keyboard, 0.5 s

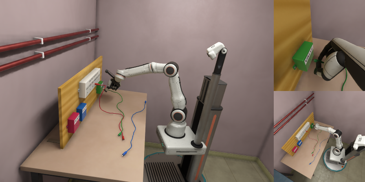R -211 666 1617, -51 86 5, 12 1 99, 0, tips 26 50 154, 26 79 157, 9 64 89, -14 61 79, -31 60 72. Base. Camera 757, 4 37 93, 99 -12 0

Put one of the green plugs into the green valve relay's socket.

> a11 w1
